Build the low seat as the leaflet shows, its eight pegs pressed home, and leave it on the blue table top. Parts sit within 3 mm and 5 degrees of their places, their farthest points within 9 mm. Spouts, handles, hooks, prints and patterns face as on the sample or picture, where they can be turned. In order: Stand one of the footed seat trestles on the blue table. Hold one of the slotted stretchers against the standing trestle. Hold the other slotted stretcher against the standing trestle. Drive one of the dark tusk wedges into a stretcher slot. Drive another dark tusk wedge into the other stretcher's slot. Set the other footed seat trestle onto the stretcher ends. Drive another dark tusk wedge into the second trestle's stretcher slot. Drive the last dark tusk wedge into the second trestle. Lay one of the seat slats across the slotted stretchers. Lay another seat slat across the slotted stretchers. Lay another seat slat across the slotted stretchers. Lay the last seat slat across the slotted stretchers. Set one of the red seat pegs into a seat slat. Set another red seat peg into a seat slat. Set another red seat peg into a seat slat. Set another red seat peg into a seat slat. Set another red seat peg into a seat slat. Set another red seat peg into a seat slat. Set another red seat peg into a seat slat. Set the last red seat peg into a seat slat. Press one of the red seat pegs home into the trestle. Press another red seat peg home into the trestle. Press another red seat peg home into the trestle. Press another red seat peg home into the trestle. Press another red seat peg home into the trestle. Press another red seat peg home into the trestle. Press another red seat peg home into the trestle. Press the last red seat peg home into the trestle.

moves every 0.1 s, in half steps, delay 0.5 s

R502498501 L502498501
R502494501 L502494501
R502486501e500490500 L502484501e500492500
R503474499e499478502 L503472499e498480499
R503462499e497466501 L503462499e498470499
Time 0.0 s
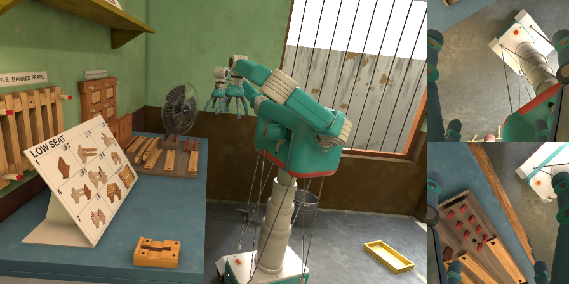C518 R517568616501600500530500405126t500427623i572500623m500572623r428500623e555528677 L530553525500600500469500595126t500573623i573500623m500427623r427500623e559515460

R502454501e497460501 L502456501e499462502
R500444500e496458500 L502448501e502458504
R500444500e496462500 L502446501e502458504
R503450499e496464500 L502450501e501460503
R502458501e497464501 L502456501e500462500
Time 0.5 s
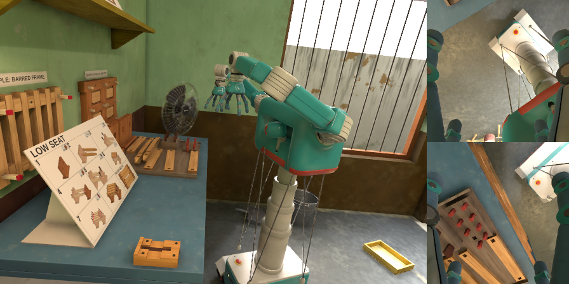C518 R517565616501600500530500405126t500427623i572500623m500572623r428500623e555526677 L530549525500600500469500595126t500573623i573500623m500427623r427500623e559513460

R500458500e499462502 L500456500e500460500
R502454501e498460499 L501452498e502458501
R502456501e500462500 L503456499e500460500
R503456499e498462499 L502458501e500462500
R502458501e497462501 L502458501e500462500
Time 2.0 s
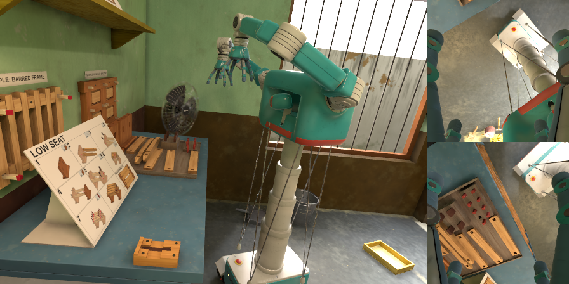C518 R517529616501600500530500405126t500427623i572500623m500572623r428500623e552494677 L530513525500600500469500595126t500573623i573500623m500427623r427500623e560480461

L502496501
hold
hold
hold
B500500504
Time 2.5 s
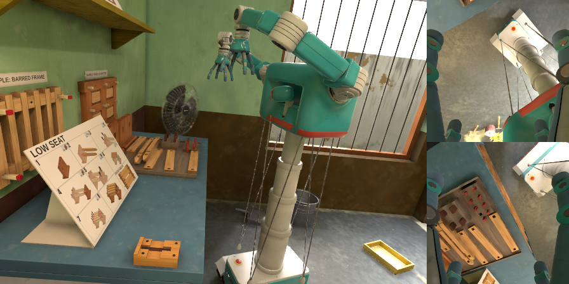C518 R517523616501600500530500405126t500427623i572500623m500572623r428500623e552486678 L530508525500600500469500595126t500573623i573500623m500427623r427500623e559473461

B500500512
B500500523
B500501533
L503496499 B500502541
R498498499 B500503549
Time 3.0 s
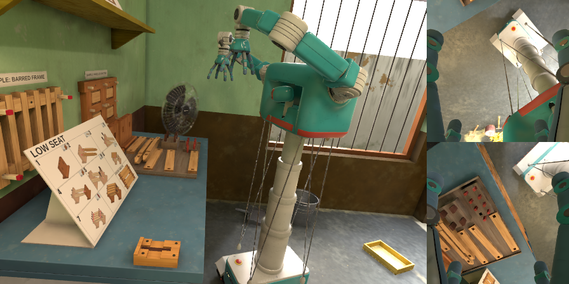C518 R517523616501600500530500405126t500427623i572500623m500572623r428500623e552486677 L530507525500600500469500595126t500573623i573500623m500427623r427500623e559473461

B500504557
R499498497 L499498497 B500505564
B500506569
B500508572
B500510577
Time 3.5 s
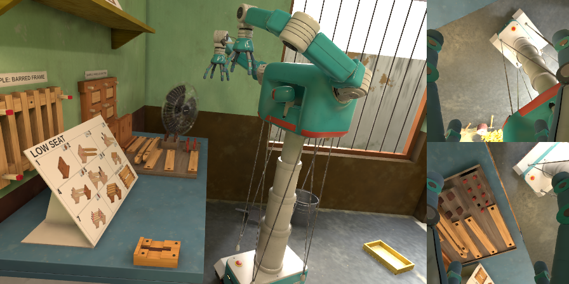C518 R510523607501600500540500408126t500427623i572500623m500572623r428500623e541486672 L533507517500600500459500591126t500573623i573500623m500427623r427500623e567473457

B500512580
L501498498 B501515582
B502517582
R500498496 B502519577
L500498500 B501521572
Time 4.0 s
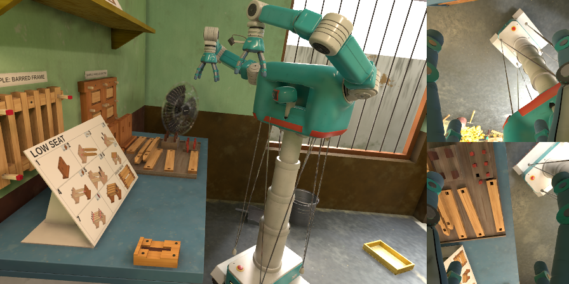C518 R497523581501600500561500421126t500427623i572500623m500572623r428500623e512487653 L541507499500600500438500578126t500573623i573500623m500427623r427500623e588473449

B500524565
R501496503 B500526560
B500528559
B500530554
B499532546
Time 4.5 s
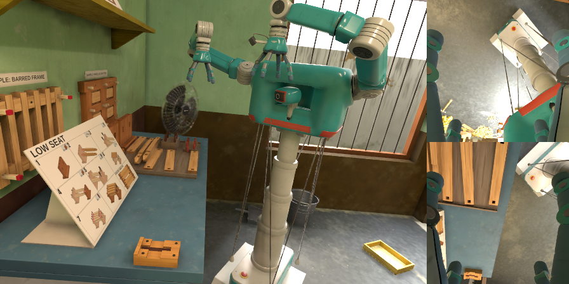C518 R490523543500600501583500444126t500427623i572500623m500572623r428500623e482487617 L557507479500600500417500555126t500573623i573500623m500427623r427500623e617473447

B498533537
R500498504 B498535529
B498536523
B497538512
R499498502 B498538503
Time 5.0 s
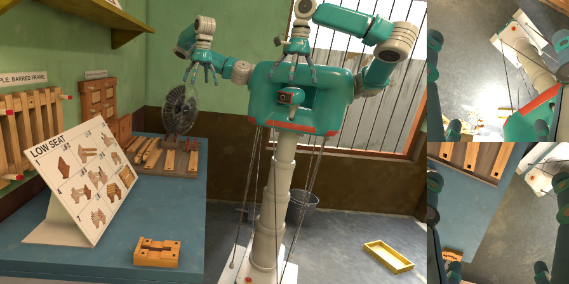C518 R492523515500600501593500464126t500427623i572500623m500572623r428500623e467487583 L572507468500600500406500534126t500573623i573500623m500427623r427500623e639473451

B504538503
L501496503 B515539495
B528538484
R497500489 B538537480
L494502491 B547536478
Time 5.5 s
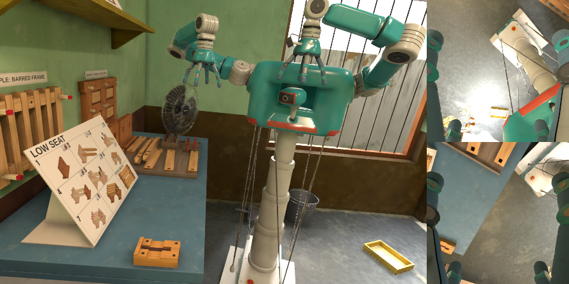C518 R494523504500600501596500472126t500427623i572500623m500572623r428500623e462487567 L578508464500600500404500527126t500573623i573500623m500427623r427500623e647473453

B553535478
R502496504 B558534478
B560533478
B558532477
L499498502 B553531477
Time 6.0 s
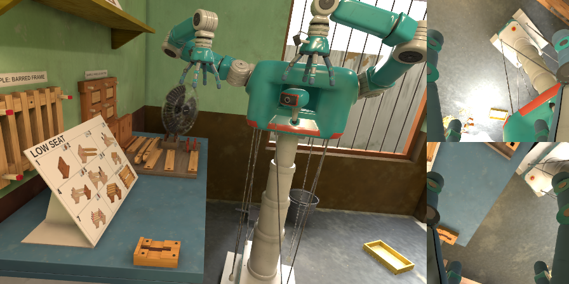C518 R492523484500600501597500476126t500427623i572500623m500572623r428500623e459487549 L577507447500600500403500522126t500573623i573500623m500427623r427500623e648473442

B547530477
B538529477
B527529477
B514529477
hold
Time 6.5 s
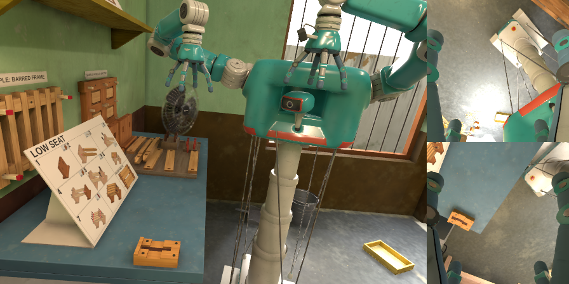C518 R485523452500600501597500476126t500427623i572500623m500572623r428500623e451487517 L569508415500600500403500522126t500573623i573500623m500427623r427500623e640473411

hold
hold
hold
hold
hold
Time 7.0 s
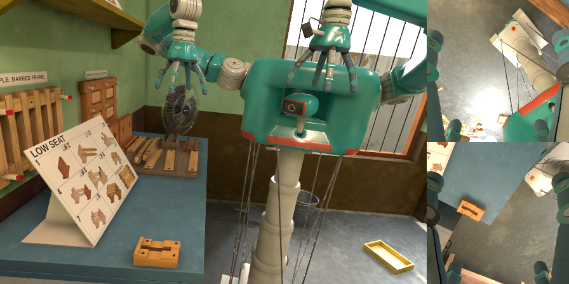C518 R481523436500600501597500476126t500427623i572500623m500572623r428500623e447486498 L565508399500600500403500523126t500573623i573500623m500427623r427500623e636473392

hold
hold
hold
hold
B500500498
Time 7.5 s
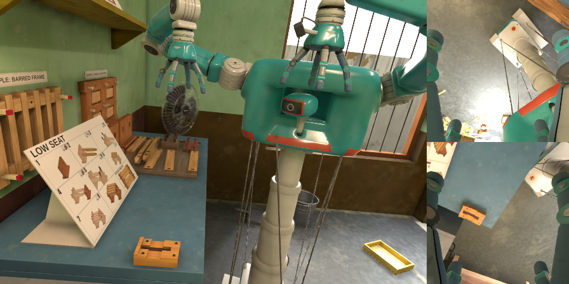C518 R480523441500600501596500472126t500427623i572500623m500572623r428500623e448487504 L563508400500600500404500527126t500573623i573500623m500427623r427500623e633473390

B500500489
B498500479
B498499465
R501496510 L502496508 B499498449
B500497439
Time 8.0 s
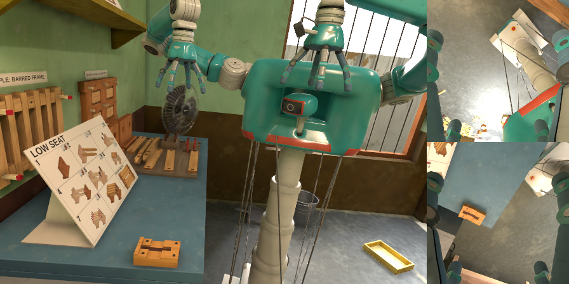C518 R480523441500600501596500472126t500427623i572500623m500572623r428500623e448487504 L563507401500600500404500527126t500573623i573500623m500427623r427500623e633473390

L496498500 B502495432
B503494426
B504493424
R502496504 B504490426
B504487433
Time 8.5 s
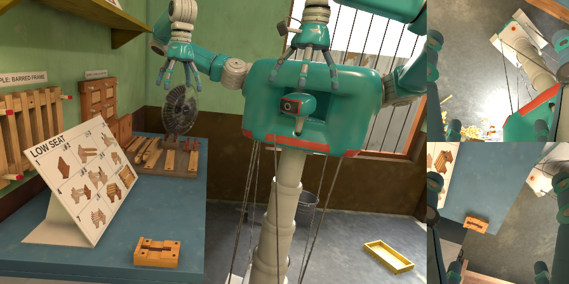C518 R477522454500600501592500461126t500427623i572500623m500572623r428500623e452486517 L555507404500600500407500538126t500573623i573500623m500427623r427500623e624473385

B503485438
B503484445
R501498498 B504482451
B504480461
B503479477
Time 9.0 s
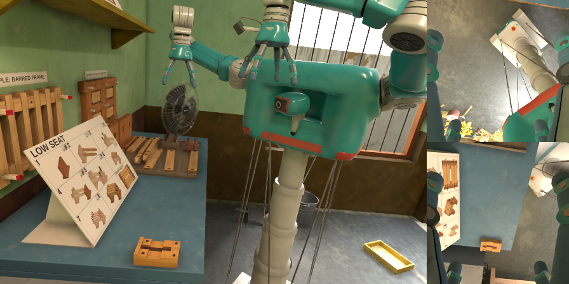C518 R474522485500600500578500437126t500427623i572500623m500572623r428500623e468486552 L535507415500600500422500562126t500573623i573500623m500427623r427500623e597473378

R499498497 B501478489
hold
L507496504
hold
hold
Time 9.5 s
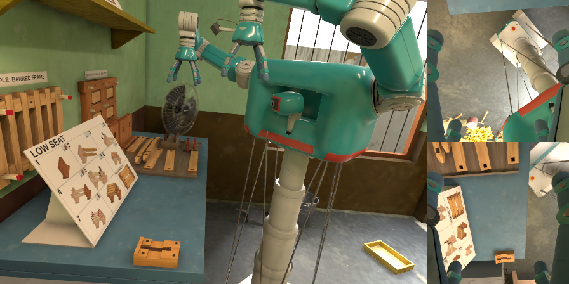C518 R476523505501600500564500423126t500427623i572500623m500572623r428500623e486486574 L523507425500600500435500576126t500573623i573500623m500427623r427500623e575473377

hold
hold
hold
hold
hold
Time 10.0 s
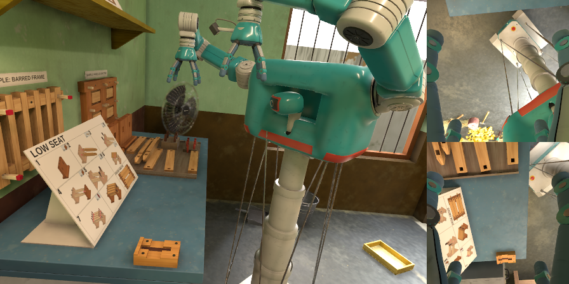C518 R476523506501600500564500423126t500427623i572500623m500572623r428500623e486486575 L522507425500600500436500576126t500573623i573500623m500427623r427500623e573473377

hold
R477510514501500503500t500507500i493500500m500493500r507500500 L520498480e524486480 B500500500
R452524531500498507500t500512500i488500500m500488500r512500500 L540498459e546482458
R437532540499498509500t500511500i489500500m500489500r511500500 L552498448e551492449
R426536546499498509500t500509499i490500499m500490499r510500499 L551498445
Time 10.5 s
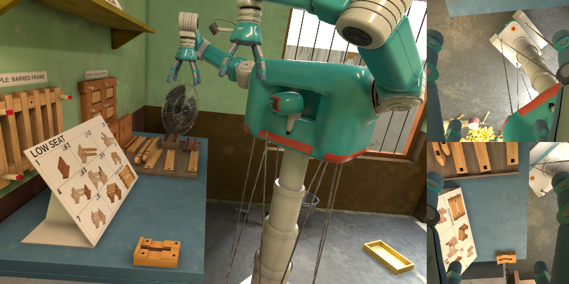C518 R477523506501600500563500423126t500427623i572500623m500572623r428500623e487486575 L522507425500600500436500577126t500573623i573500623m500427623r427500623e573473377

R420540551501498510500t500506500i490500500m500490500r510500500 L550498444
R419542553501498510500t500505500i489500500m500489500r511500500 L550496444e561496456
R422542552500498512500t500505500i488500500m500488500r512500500 L551498445e569486461
R424540554500498512500t500506500i489500500m500489500r511500500 L553498446e567492464
R424540556500498512500t500508500i489500500m500489500r511500500 L551498445
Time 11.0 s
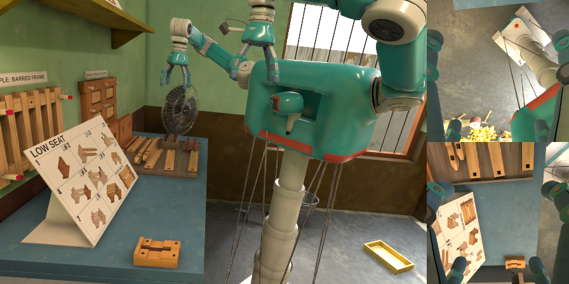C518 R465529513496600500564503423108t500439623i561500624m500561624r439500624e493482579 L530507416499600500436500577126t500573623i573500623m500427623r427500623e580471369

R426542557501498510500t500508500i494500500m500494500r506500500 L550498444
R426542557501498510500t500509500i495500500m500495500r505500500 L550498444
R428540561500498512500t500508500i496500500m500496500r504500500 L551498445
R432540563500500512500t500502500i499500500m500499500r501500500 L550496447
R431540565501500513500t500506499i488500498m500487498r512500498 L550496447
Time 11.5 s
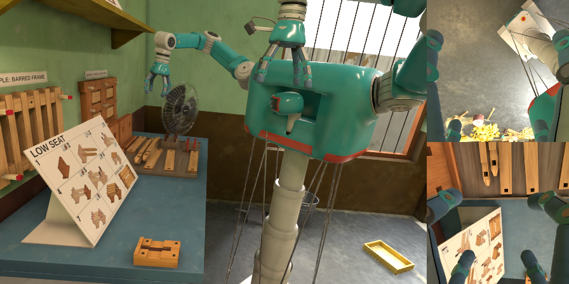C518 R444541528487599500565509425084t500448623i545500623m500545623r455500623e498479582 L544507401499600500436500577126t500573623i573500623m500427623r427500623e598470357

R432542563503498511500t500503500i498500500m500498500r502500500 L546498449
R432542566501498510500t500507499i492500498m500492498r508500498 L540498455
R436542568500498512500t500502500i503500500m500504500r497500500 L524498473
R436540571500498512500
R435540573501498510500r496500501
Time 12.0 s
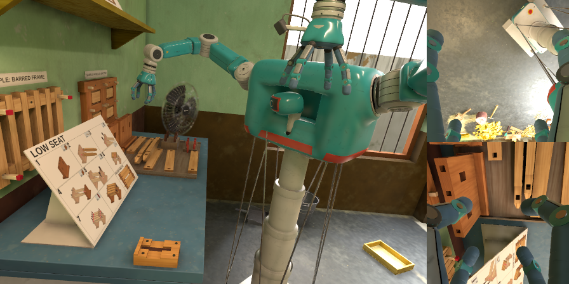C518 R424553544478598500565515426068t500458623i539500623m500539623r461500623e496482582 L557507385499600500436499577126t500573623i573500623m500427623r427500623e615473349

R437542574501500510500
R440542573501500513500
R441540574501498513500
R451534566501498510500
R464524550500500507500
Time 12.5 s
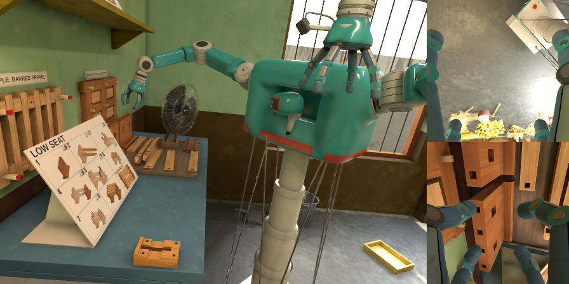C518 R406565563469595501565522427059t500463623i535500623m500536623r465500623e490491581 L564507377500600500436500577126t500573623i573500623m500427623r427500623e626476346

R480512528
hold
R501496503
hold
hold
